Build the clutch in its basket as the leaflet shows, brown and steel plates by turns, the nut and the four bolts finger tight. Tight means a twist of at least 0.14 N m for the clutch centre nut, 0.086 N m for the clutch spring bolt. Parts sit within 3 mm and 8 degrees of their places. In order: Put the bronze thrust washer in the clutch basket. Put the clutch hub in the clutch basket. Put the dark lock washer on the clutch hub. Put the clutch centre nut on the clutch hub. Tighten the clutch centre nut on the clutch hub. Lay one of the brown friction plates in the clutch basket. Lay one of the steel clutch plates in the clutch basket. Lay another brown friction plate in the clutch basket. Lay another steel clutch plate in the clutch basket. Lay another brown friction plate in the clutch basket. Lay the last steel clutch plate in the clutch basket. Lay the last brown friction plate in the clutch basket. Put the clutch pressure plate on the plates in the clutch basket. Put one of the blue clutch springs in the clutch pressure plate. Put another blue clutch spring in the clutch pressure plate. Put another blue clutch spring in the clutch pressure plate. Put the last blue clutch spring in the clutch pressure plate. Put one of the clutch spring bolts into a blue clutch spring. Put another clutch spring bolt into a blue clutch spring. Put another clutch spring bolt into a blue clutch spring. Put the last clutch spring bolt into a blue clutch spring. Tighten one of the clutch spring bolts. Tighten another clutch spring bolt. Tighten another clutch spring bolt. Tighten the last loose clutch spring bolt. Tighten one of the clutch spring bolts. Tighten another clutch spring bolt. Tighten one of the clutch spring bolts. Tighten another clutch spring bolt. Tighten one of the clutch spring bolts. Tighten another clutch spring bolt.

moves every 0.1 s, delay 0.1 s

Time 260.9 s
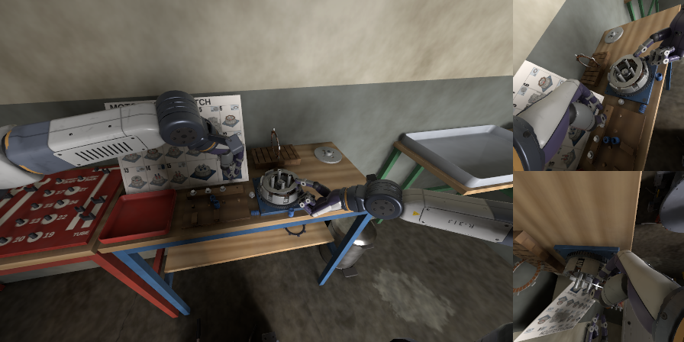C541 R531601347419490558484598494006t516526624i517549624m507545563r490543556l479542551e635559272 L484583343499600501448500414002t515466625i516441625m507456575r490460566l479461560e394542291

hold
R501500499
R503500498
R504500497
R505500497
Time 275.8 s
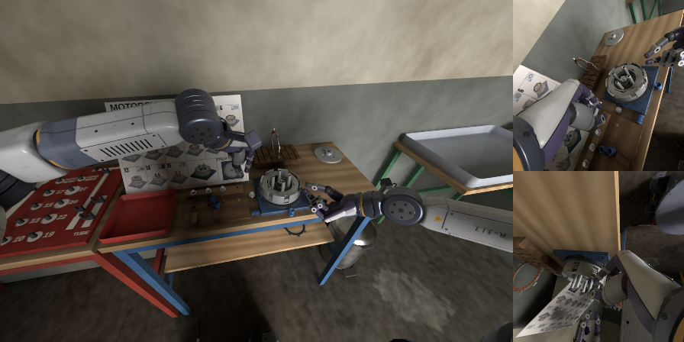C541 R538600342419490558484598494007t514526624i517551625m507545563r490543556l479542551e638557262 L494583346500600500452500412002t515466624i516440626m507456575r490460566l479461560e403542297

L555501511501486501500
L552507510501486500500
L548514509500488500500
L541524509500492500500
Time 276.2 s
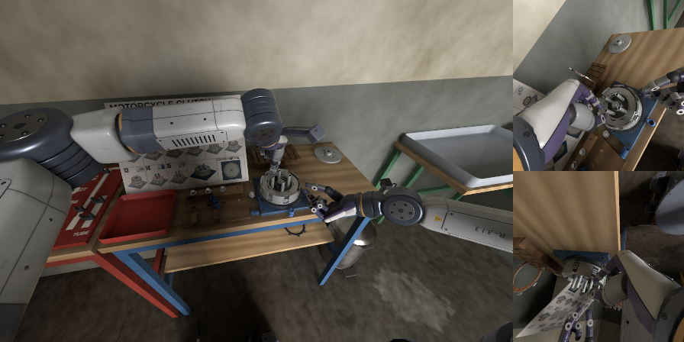C541 R538600342419490558484598494007t514526624i517551625m507545563r490543556l479542551e638557262 L518585351500600500472500404002t515466624i516440626m507456575r490460566l479461560e433539306

L533530507501495500500
L520528504e523511503
L509520502e509507501
L502514501e502509501
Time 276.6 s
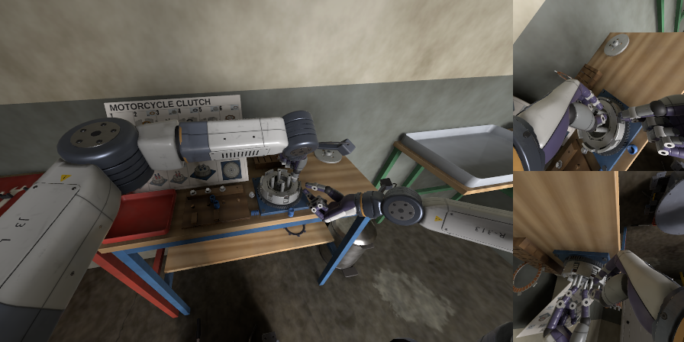C541 R538601342419490558484598494007t514526624i517551625m507545563r490543556l479542551e638557262 L530596353499600500479499402002t515466624i516440626m507456575r490460566l479461560e444544308

L501512500e501515502
L500509500e500515502
L500506500e498513501
Le499507500
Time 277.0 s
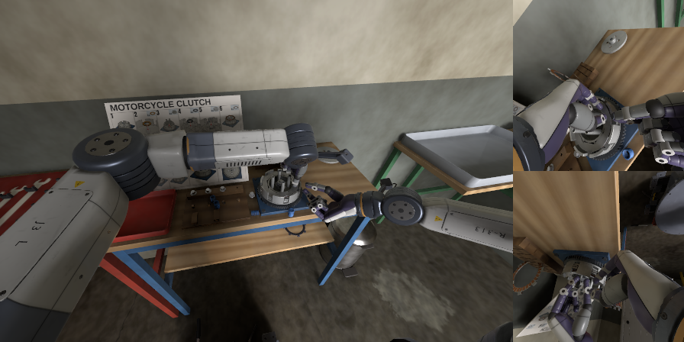C541 R538601342419490558484598494007t514526624i517551625m507545563r490543556l479542551e638557262 L531600353500600500478500402002t515466624i516440626m507456575r490460566l479461560e444550309

Re500500500 L500501500500499500500
L500501500
hold
hold
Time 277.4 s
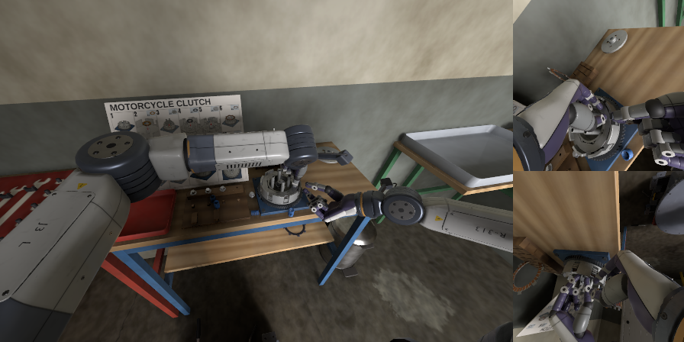C541 R538600342419490558484598494007t514526624i517551625m507545563r490543556l479542551e638557262 L531601354500600500479500402002t515466624i516440626m507456575r490460566l479461560e444550309

hold
hold
Li500500499
L500501500499501500500
hold
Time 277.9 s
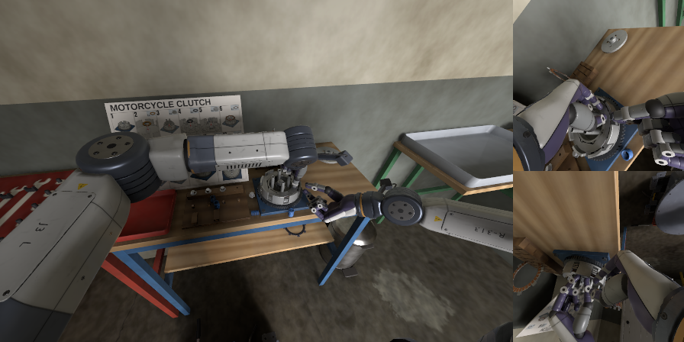C541 R538601342419490558484598494007t514526624i517551625m507545563r490543556l479542551e638557262 L531601353500600500479500402002t515466624i516441625m507456575r490460566l479461560e444550309

hold
L500501500t500497499i500502499m500500499r500500499
Lt501491498i501507498m500500497r500500497l500500498
Lt502486495i502512496l501500497
L501500500t502484494i502514495m500500497r500500497
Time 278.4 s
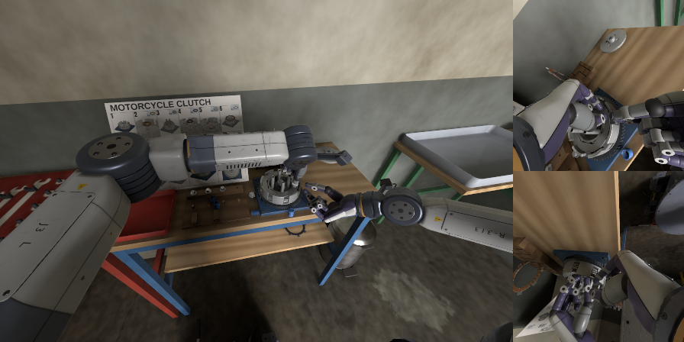C541 R538601342419490558484598494007t514526624i517551625m507545563r490543556l479542551e638557262 L531601353500600499478499402000t515463624i516443624m507456574r490460566l479461559e444550309

L502500499t499507502i499494502m500500502r500500502l500500502
L502500499r500500502l500500502
L502501500
L502502500t500505501l500500501
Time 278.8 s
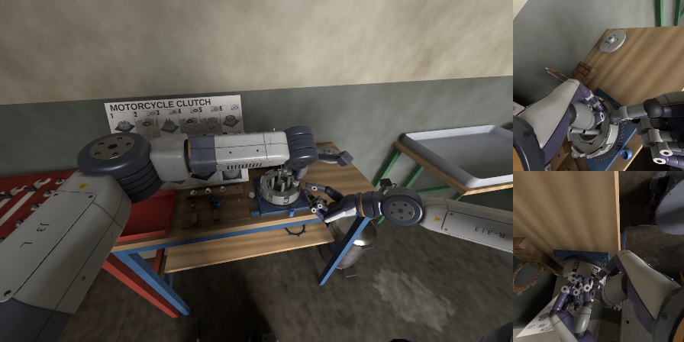C541 R538601342419490558484598494007t514526624i517551625m507545563r490543556l479542551e638557262 L531601353500600499478499402000t515463624i516443624m507456574r490460565l479461559e445550309

Lt500504501i499497501
L501501501
L501500502t500501500i500499500
Lt500499500i500501500
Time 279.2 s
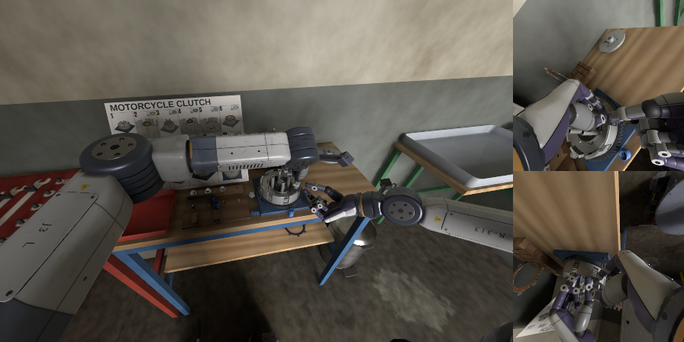C541 R538601342419490558484598494007t514526624i517551625m507545563r490543556l479542551e638557262 L532601353500600499478499402004t515467625i515440626m507456574r490460566l478461560e445550309

hold
L499501499
L499501498
L499501498
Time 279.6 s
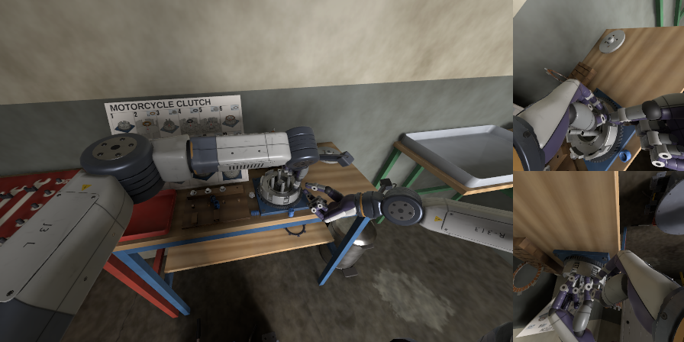C541 R538601342419490558484598494007t514526624i517551625m507545563r490543556l479542551e638557262 L532602353500600499478499402002t515466625i516441626m507456574r490460566l478461560e445550309

L499501498
L499501498
L500501498
hold
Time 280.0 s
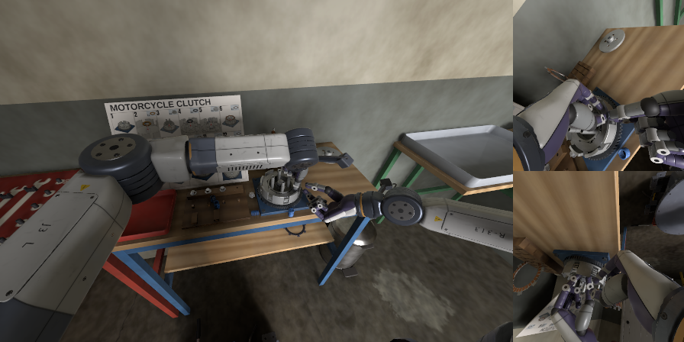C541 R538601342419490558484598494007t514526624i517551625m507545563r490543556l479542551e638557262 L532602353500600499478499402002t515466625i516441626m507456574r490460566l478461560e444551309

hold
hold
L500497500
L500494500
L500489500
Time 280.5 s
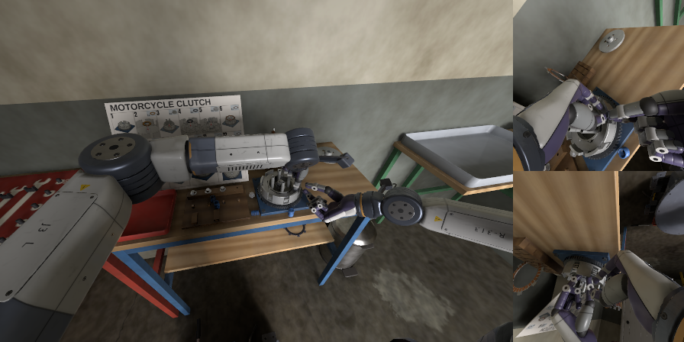C541 R538601342419490558484598494007t514526624i517551625m507545563r490543556l479542551e638557262 L532601352500600499478499402002t515466625i516441626m507456574r490460566l478461560e444550309

L499486500
L494484499500501500500
L487484498501502500500
L477485496501504500500
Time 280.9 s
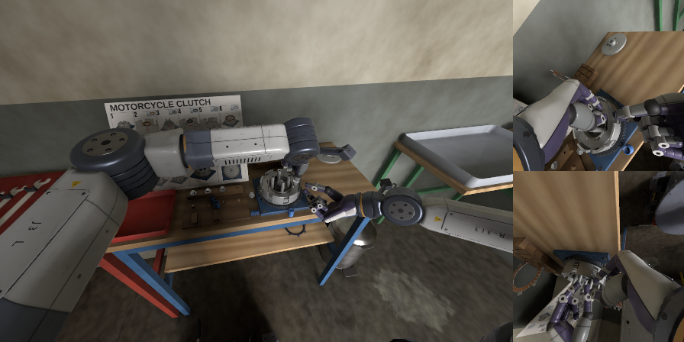C541 R538601342419490558484598494007t514526624i517551625m507545563r490543556l479542551e638557262 L530596352500600500477500403002t515466625i516441626m507456574r490460566l478461560e443548308

L468487494500507500500
L458488493499508500500e453495493
L451488492500509500500e447495489
L448488491500510500500e443496484
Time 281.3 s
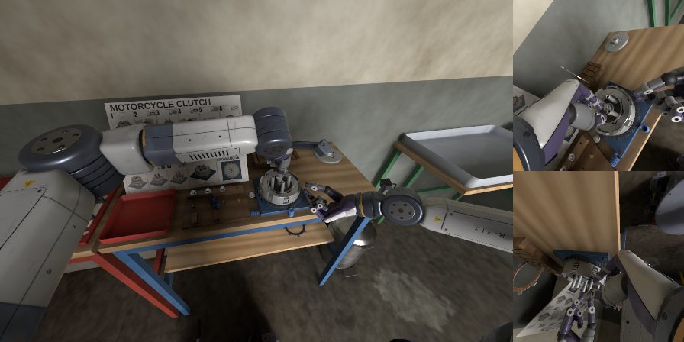C541 R538601342419490558484598494007t514526624i517551625m507545563r490543556l479542551e638557262 L513590349500600500467500406002t515466625i516441626m507456574r490460566l478461560e423545305

L448489490500511500500
L448489490499511500500
L450490491499510500500
L461492493500508500500
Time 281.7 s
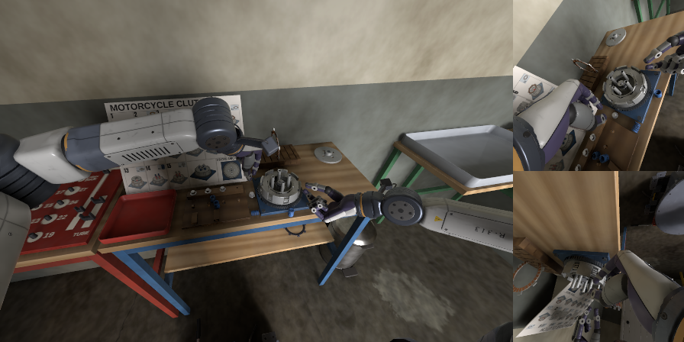C541 R538601342419490558484598494007t514526624i517551625m507545563r490543556l479542551e638557262 L491585345500600500452500412002t515466625i516441626m507456574r490460566l478461560e401546296

L473495495500505500500
L486497497499503500500
hold
hold
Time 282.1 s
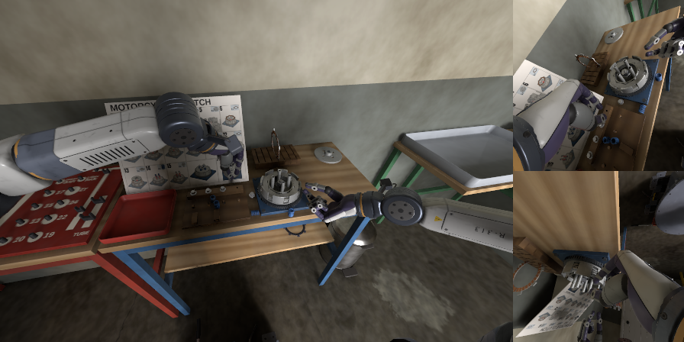C541 R538601342419490558484598494007t514526624i517551625m507545563r490543556l479542551e638557262 L484583343501600500448501415002t515466625i516441626m507456574r490460566l478461560e394547292

hold
hold
Rt500501500i499507500m500498503r500499502l500499501
Rm500499503r500498506l501498505
Rt500489500i498519500m500499507r500499504l500499504
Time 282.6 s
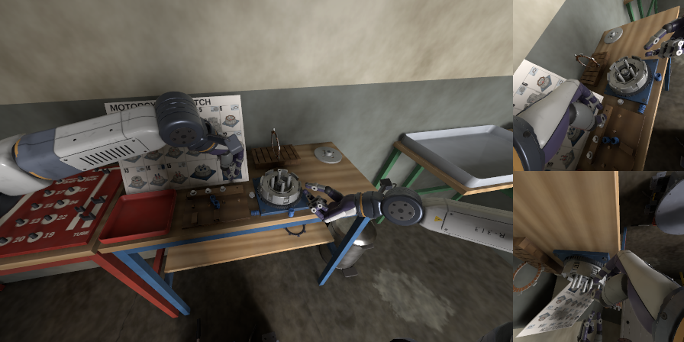C541 R538601342419490558484598494007t514527624i517554625m507544564r490542557l478541552e638557262 L484583343500600500448500415002t515466625i516441626m507456574r490460566l478461560e394547292

Rt500477500i498528500m500500504r500499503l500499503
Rt501468500i499530501r500500502l500498503
Rt501471499i499532500m500500502l501498503
Ri501523499m500500505r500500502
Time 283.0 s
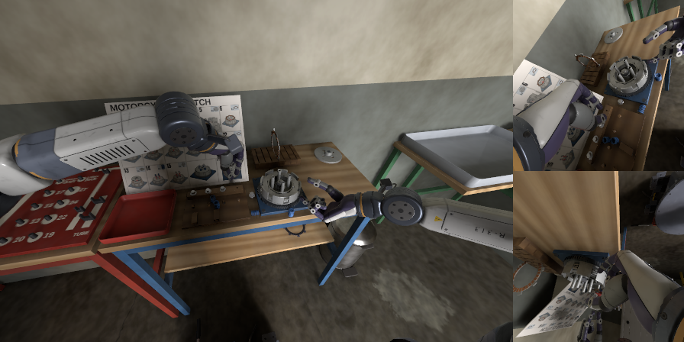C541 R538601342419490558484598494047t515502625i514584626m507544569r490541562l478539557e638557262 L484583343500600500448500415002t515466625i516441626m507456574r490460566l478461560e394547292

Rt500491499i501517498r500500502
Ri502517495r500500502l500501501
Ri501520494r500500502
Ri501523492l500501501
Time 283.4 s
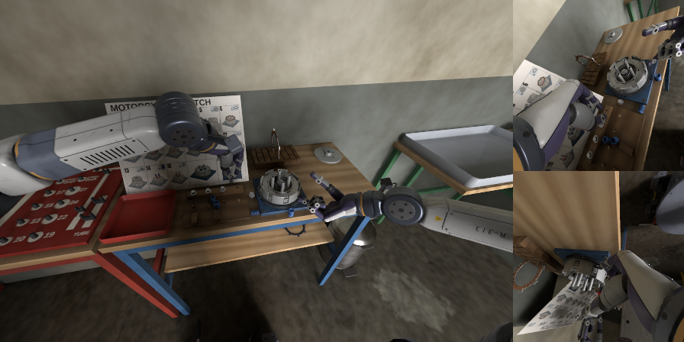C541 R538600343419489558483598495064t515488623i515592627m507544574r490541564l479539559e638557263 L484583343500600500448500415002t515466625i516441626m507456574r490460566l478461560e394547292

Rt500506502i501515496r500499501
R501502500t500518502i500500498
R502499500t500517501i500498498
R502492501499499498500i500495498
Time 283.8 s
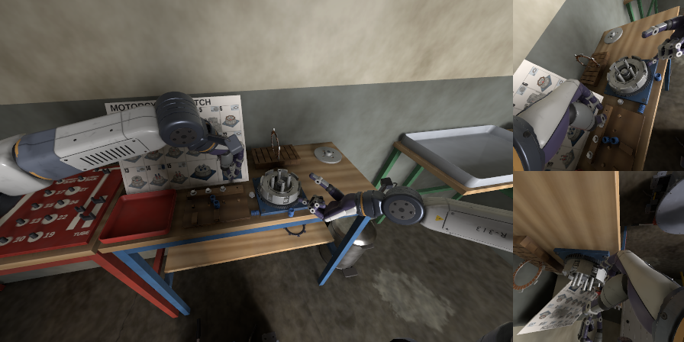C541 R538600342419490558483598494055t515499625i515593627m507544574r490540566l479539559e638557262 L484583343500600500448500415002t515466625i516441626m507456574r490460566l478461560e394547292

R501485502500499497500t500508499i500491499
R498483509500498491500t500512500i500488500
R496484518501496483500t500512500i500487500
R493484527501494476500t500511500i500488500
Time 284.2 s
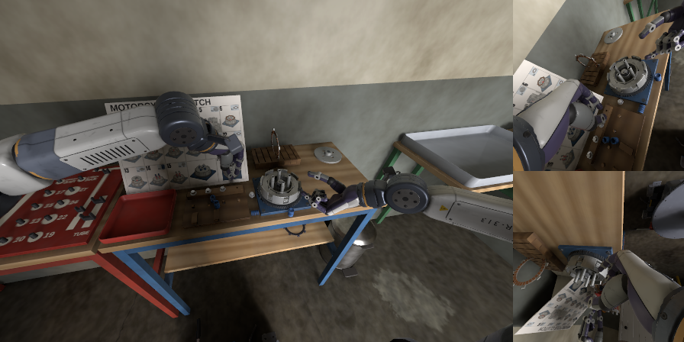C541 R538594345417498556493600494035t515512624i515582625m507544574r490540566l479539559e638557263 L484583343500600500448500415002t515466625i516441626m507456574r490460566l478461560e394547292

R491484532501494472500t500509500i500488500
R489484534501494470500t500508500i500488500
R489484533501494469500t500508500i500488500e469485559
R488484533501493469500t500510500i500495500
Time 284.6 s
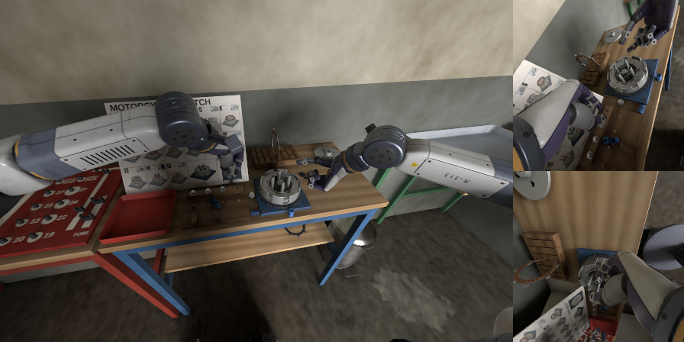C541 R534588359419535547538592497015t515525624i515565625m507544574r490540566l479539559e628554288 L484583343500600500448500415002t515466625i516441626m507456574r490460566l478461560e394547292

R488484534501493469500t500506500i500497500
R487485533500494470500t500503499i501495499m500500499
R486485533501494470500t500501500i500498500m499500500
R486486533501493469500t500502499i500497499
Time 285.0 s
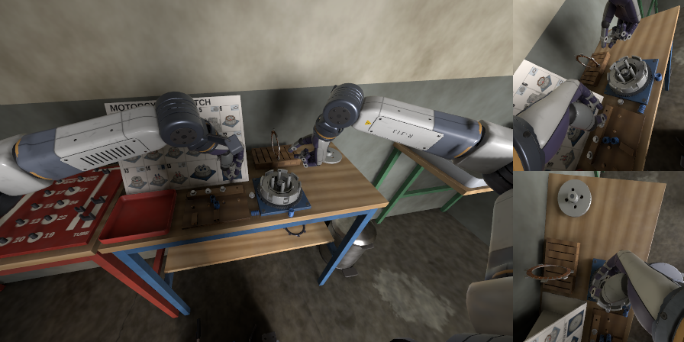C541 R530583372437566541574568504006t515531624i516560625m507544574r490540566l479539559e609545309 L484583343500600500448500415002t515466625i516441626m507456574r490460566l478461560e394547292

R486486533501493469500t500500501i500501500e444473533
R485487533501493469500t500502500i500498500e441471527
R485488533501493469500t500506498i501494498m500500498r500500498l500500498e439476523
R486490532501494471500t500502499i499500500m501500500r500500501l501500500
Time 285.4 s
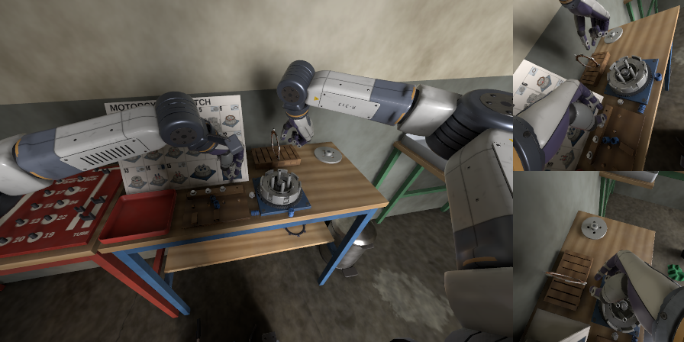C541 R526578384463585537593535512005t515532624i516559625m506544574r490540566l479539559e591536319 L484583343500600500448500415002t515466625i516441626m507456574r490460566l478461560e394547292

R487493530501494473500t500500501i500503501m500500501r500500501l500500501
R491500522501496481500i499505502l500500501
R496507512501498491500t500499501
R500508505
